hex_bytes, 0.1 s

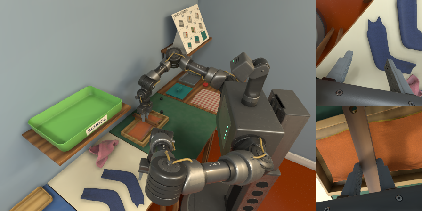R -96 906 1006, -3 100 -4, 57 5 82, 27. L -56 850 521, -24 97 1, -97 -24 5, 60. Base. Camera 991, 0 62 79, 100 1 0

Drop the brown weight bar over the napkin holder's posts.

800800800800800800FFF80080080080080080073F800800800
